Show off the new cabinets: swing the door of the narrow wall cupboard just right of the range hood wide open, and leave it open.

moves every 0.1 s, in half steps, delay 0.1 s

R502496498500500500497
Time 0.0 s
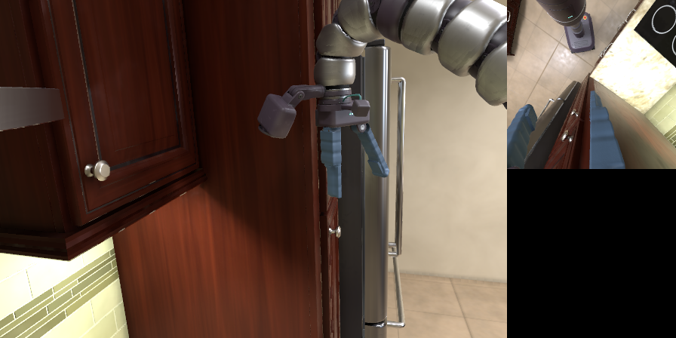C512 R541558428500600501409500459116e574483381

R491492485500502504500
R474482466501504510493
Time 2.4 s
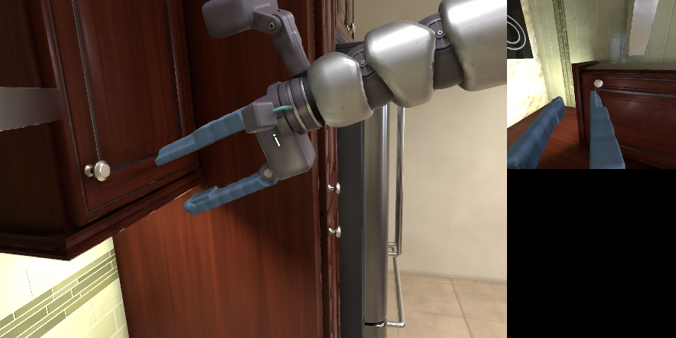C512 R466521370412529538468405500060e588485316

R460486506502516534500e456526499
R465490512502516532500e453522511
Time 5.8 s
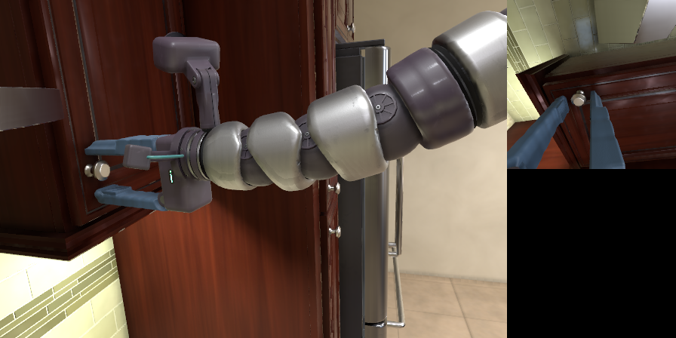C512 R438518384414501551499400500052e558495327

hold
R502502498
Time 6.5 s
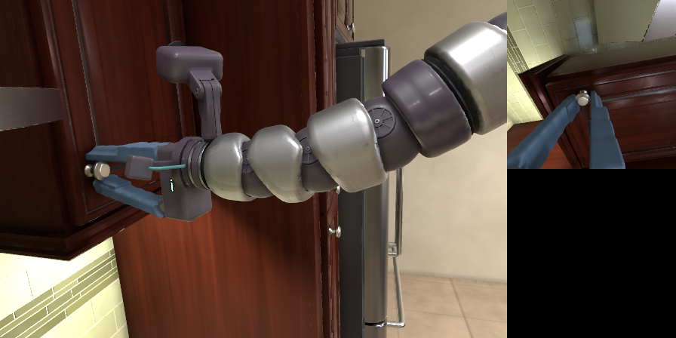C512 R438520384414498551502400500027e557496329

Re494508462
Re494510462
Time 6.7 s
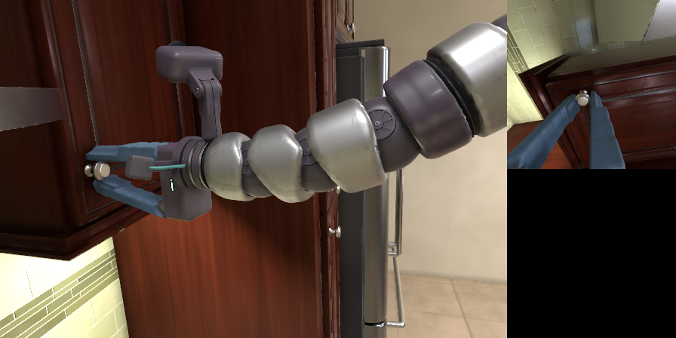C512 R438520384414499551502400500027e557496327

Re492512464
Re492514464
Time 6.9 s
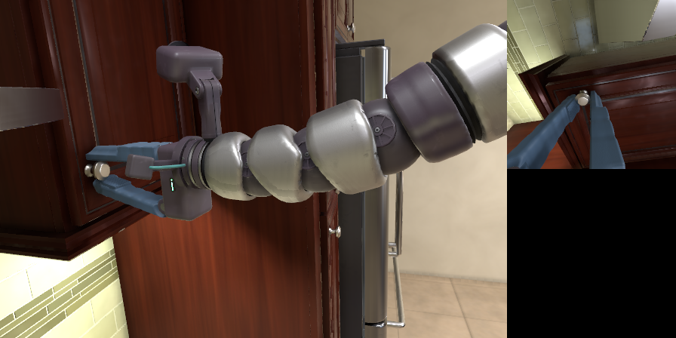C512 R438520384414499551501400500027e556497324

Re492516466
Re492518470
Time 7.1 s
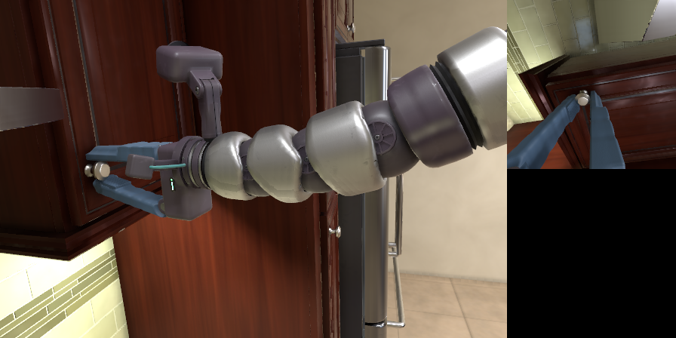C512 R438520384414499550501400500027e556499321

Re492518472
Re492518472
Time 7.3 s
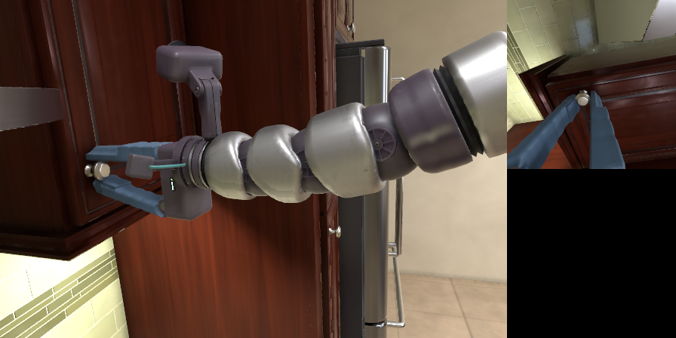C512 R438520384414499550501400500027e555500318

hold
R504496500e495516480
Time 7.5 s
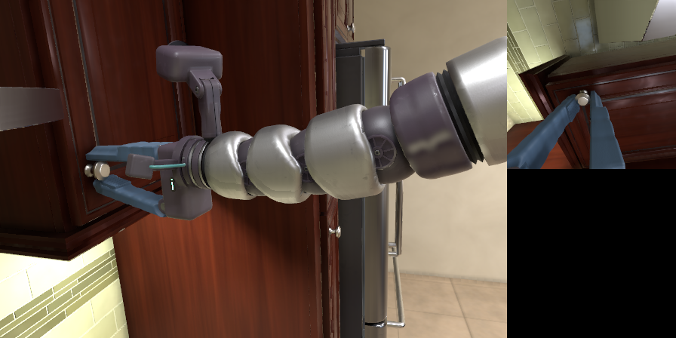C512 R438520384414499550501400500027e555502316

R510496499500500498500
R520496497500496498500
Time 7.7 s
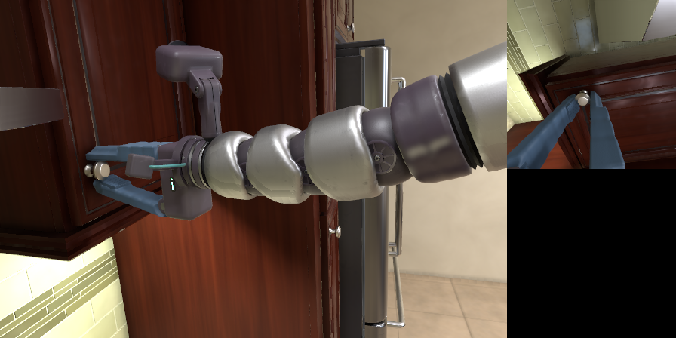C512 R438520384413499550501400500027e554503314

R536496494500492498500
R555496489500486498500
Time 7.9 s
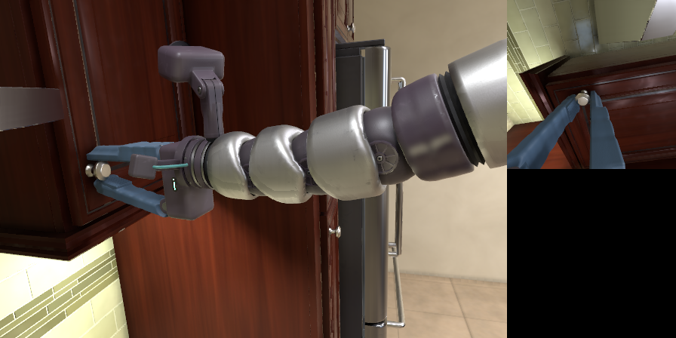C512 R439520383413499548502400500028e556502315

R577496487500482496500
R584496491498480496500
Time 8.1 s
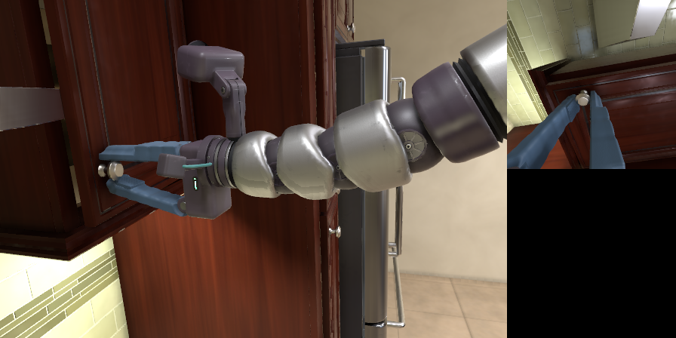C512 R445520381409498542502400499027e562497322

R590498496498480496500
R594498502498482494500e615482577
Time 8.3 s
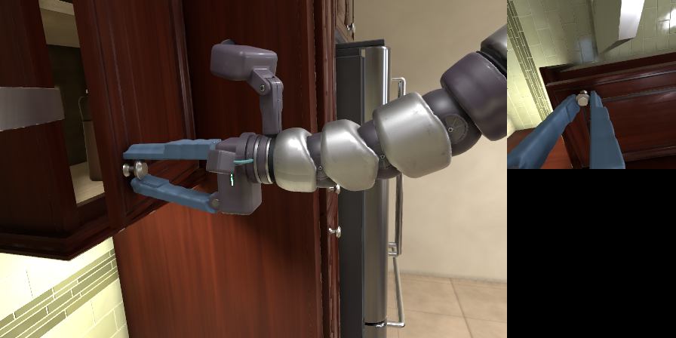C512 R455520379405497532503400500027e574493333

R597498510500486494500e609492551
R597498516500488494500e606498538
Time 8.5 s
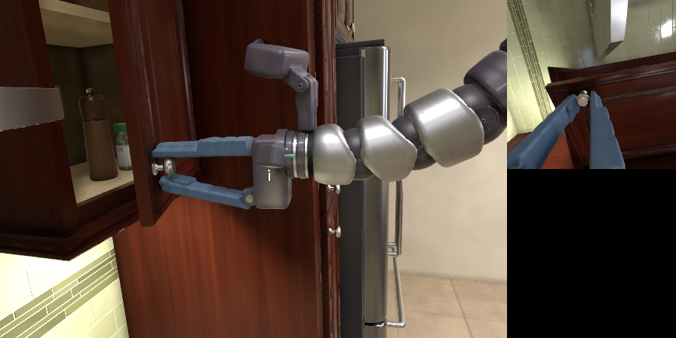C512 R465520379403498523502400501028e587492345

R591496520500490496500e598504530
R586496525502492496500e590510523
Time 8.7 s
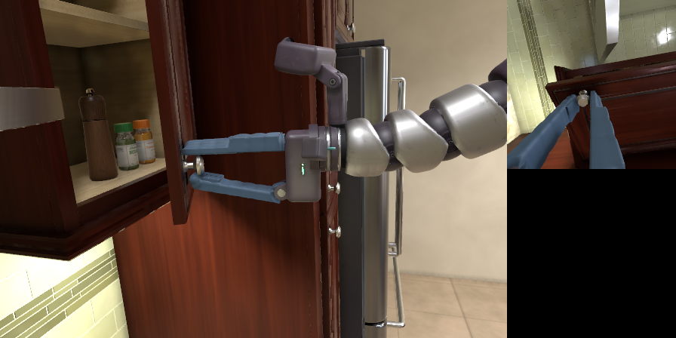C512 R476521379401499516501400501028e600492352

R580494529502492498500e583514519
R582492535502494500500e575512507
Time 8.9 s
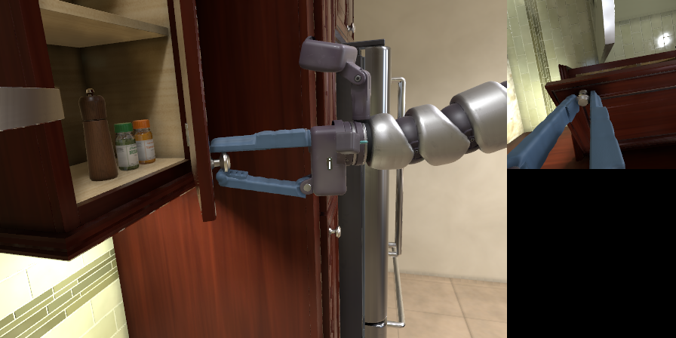C512 R484521381401500511500400501028e611494356

R583490541502496502500e557500488
R581490547502498500500e530484472
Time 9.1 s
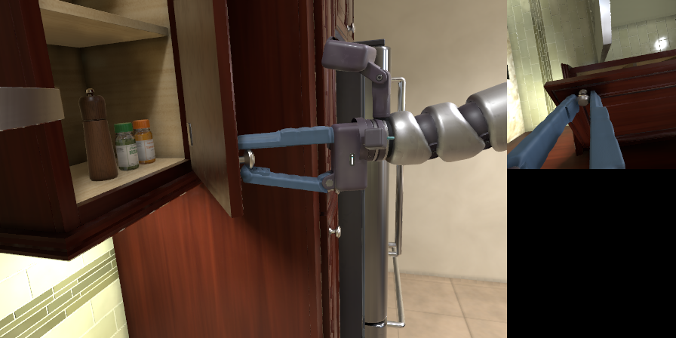C512 R493521383400499506501400501028e620497359

R577490551502498498500e514478471
R578490557504500498500
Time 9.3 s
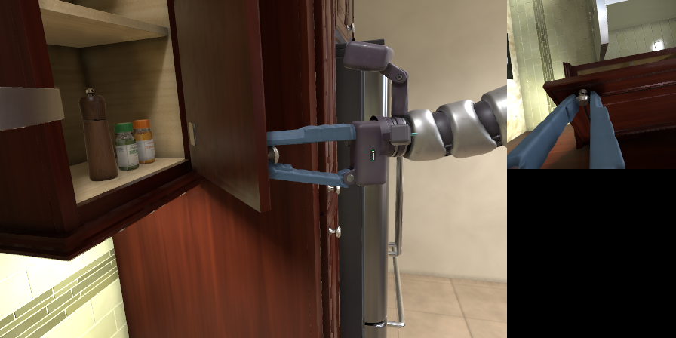C512 R503521387400499502501400502029e624495357

R580490565504500500500
R576492569502500502500
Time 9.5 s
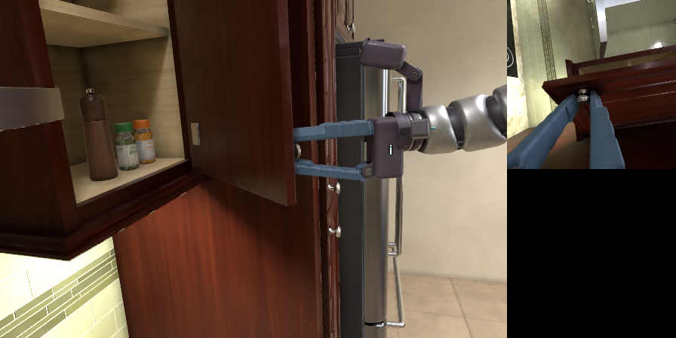C512 R512521393400500500500400501029e625493355

R573492574
R569492578504502502500e525502551
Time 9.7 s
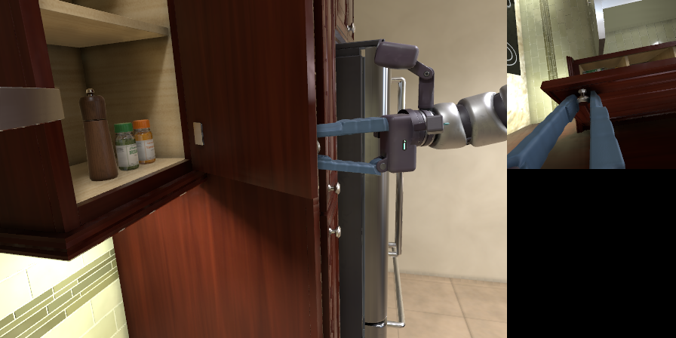C512 R520521400400500497500400502029e626492358

R565492582504502502500e530506560
R557492581e528510560
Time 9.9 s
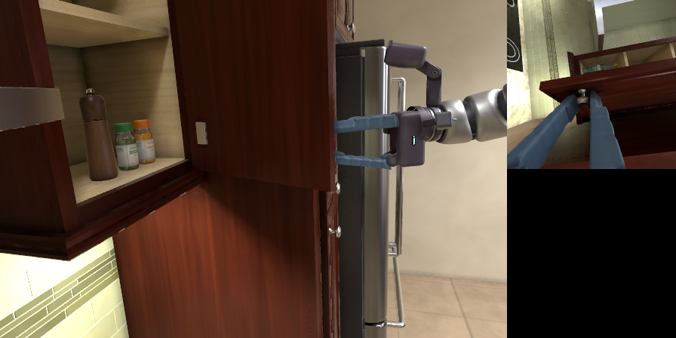C512 R528521408400501496499400501029e628492363

R546492571e523512553
R534492558502504502500
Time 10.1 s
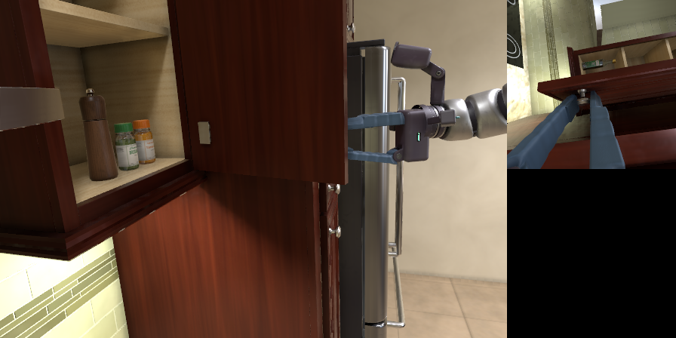C512 R534521417400500496500400501028e631493371

R527492546
R518492533
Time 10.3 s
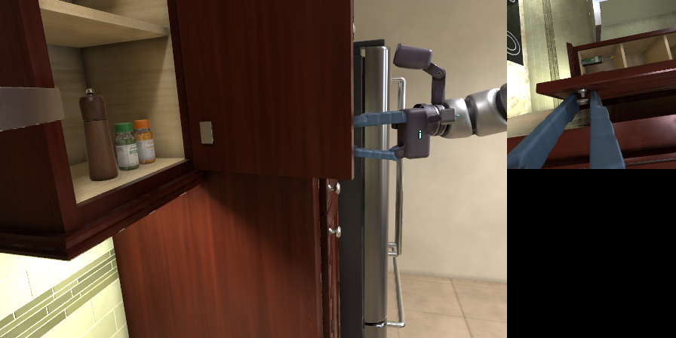C512 R537521423400500497500400501028e632494376

R513492521
R509492509
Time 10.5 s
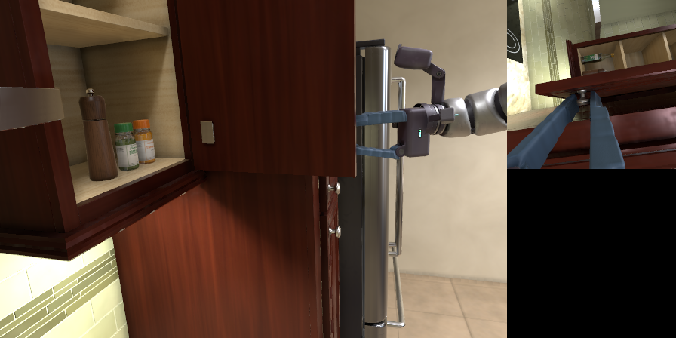C512 R539521427400500497500400501028e633494379

R504492502
hold
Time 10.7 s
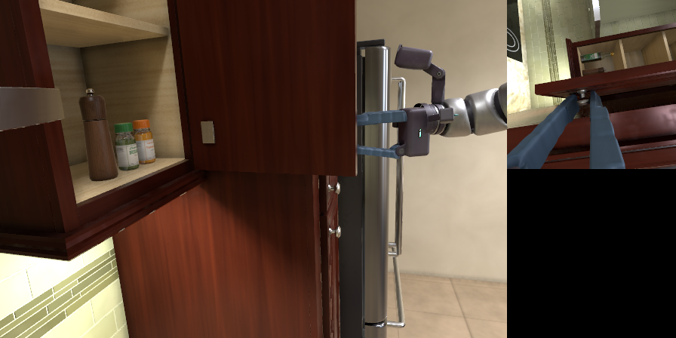C512 R539521428400500497500400501028e634495380

hold
R502488498502500500527
R504484498502500500540
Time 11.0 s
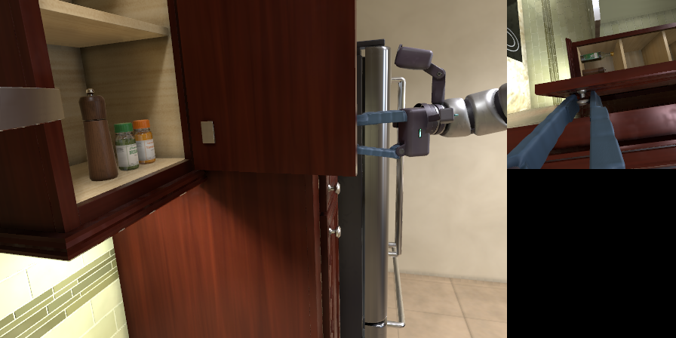C512 R539521428400500498500400501028e634495380

R516482497502500502540
R530492498500502500540
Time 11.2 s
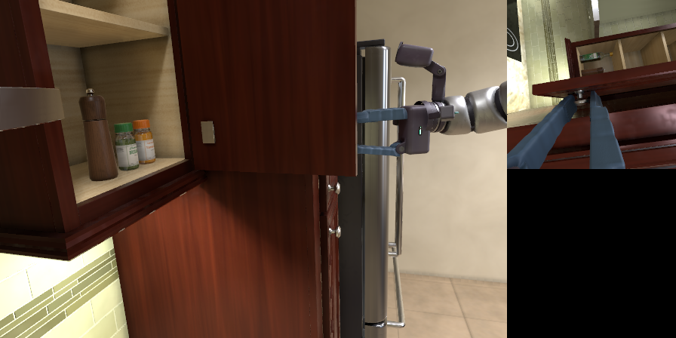C512 R540519428400500497500400500040e634494380

R552494503500506500500
R572494504500510500500
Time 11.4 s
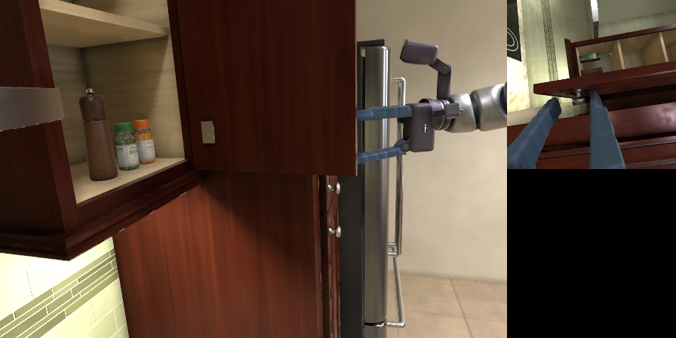C512 R543519428400500498500400500079e635494379

R580496505500514500500e550502463
R576498505500516500500e550502459
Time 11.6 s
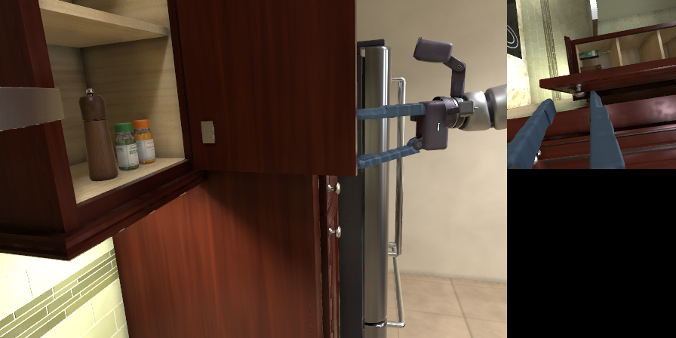C512 R551518429400500502500400500080e640494376

R558500500500514500500e534502466
R538498500500510498500e520500475
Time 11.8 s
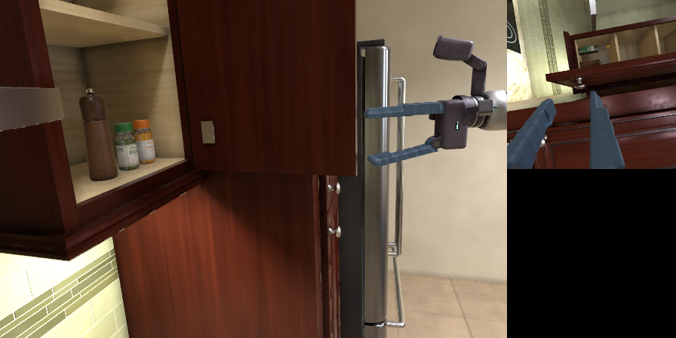C512 R559518430400499509501400500080e645494371

R518496499e507498488
hold
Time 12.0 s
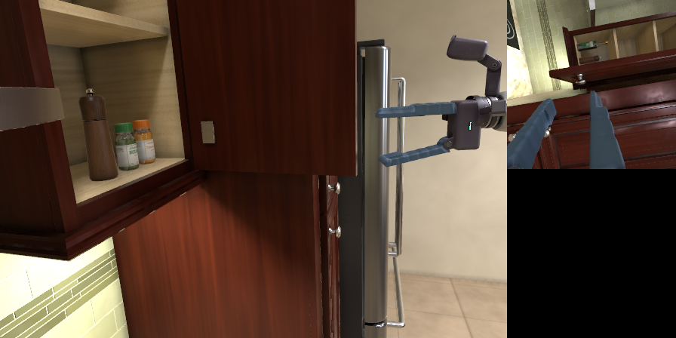C512 R564518430401499513501400500080e648494368

hold
hold
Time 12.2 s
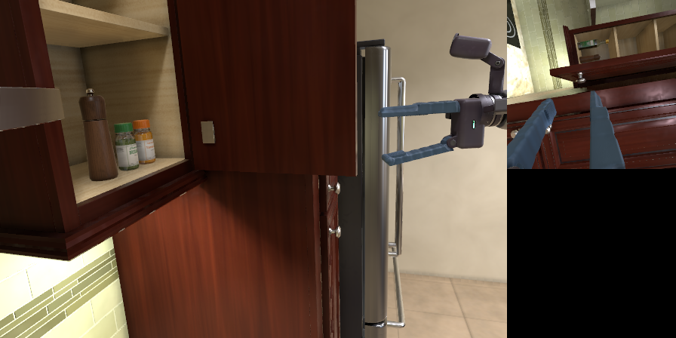C512 R565518431401500514500400501080e648494368

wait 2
R496498494
R494498492
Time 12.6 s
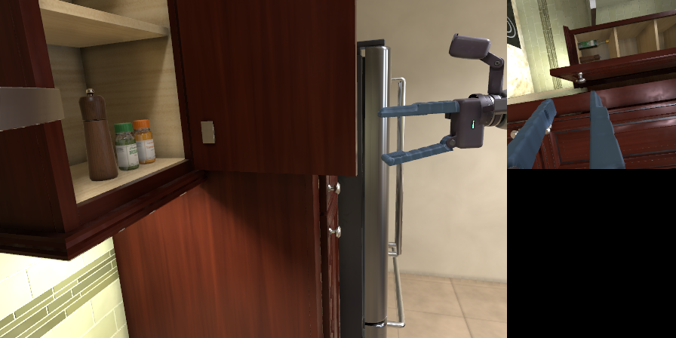C512 R565518431401500513500400500080e648494368

hold
hold
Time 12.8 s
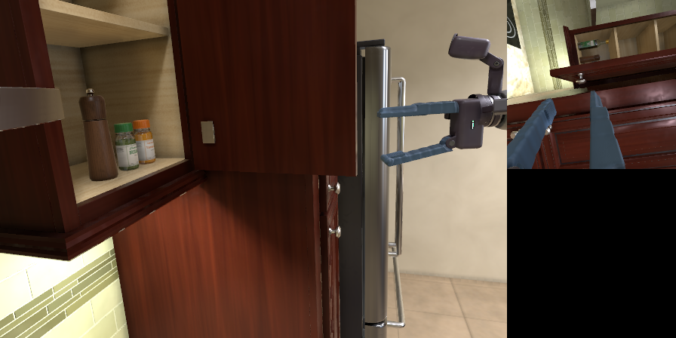C512 R564518430401500513500400500080e648494367

hold
hold
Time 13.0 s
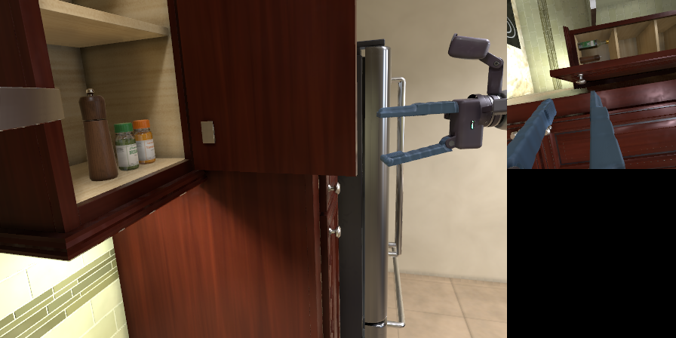C512 R564518430401500513500400500080e648494367

hold
hold
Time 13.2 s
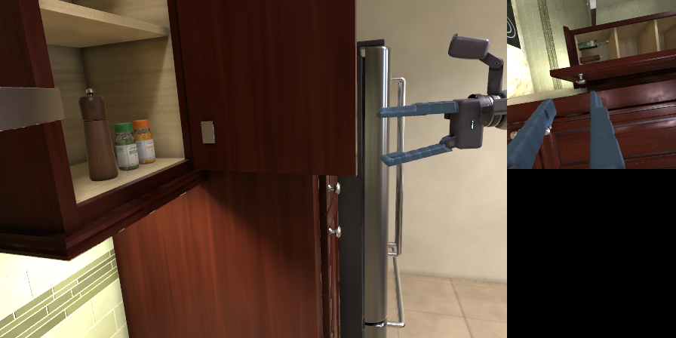C512 R564518430401500513500400500080e648494367

hold
hold
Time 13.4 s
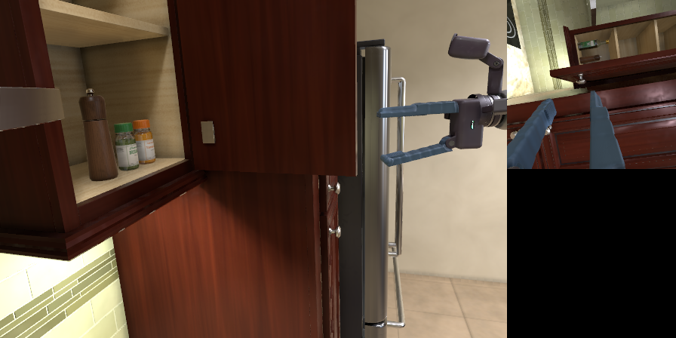C512 R564518430401500513500400500080e648494367

hold
hold
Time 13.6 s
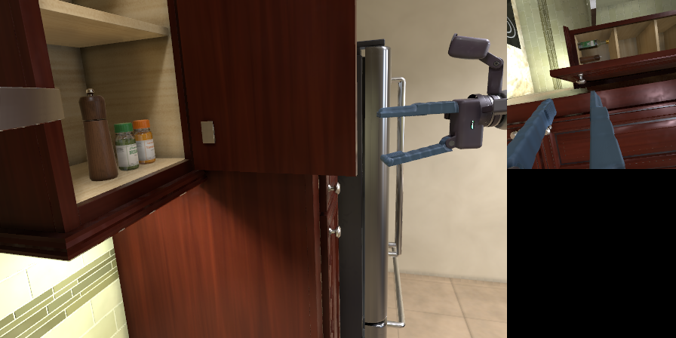C512 R564518430401500513500400500080e648494367

done
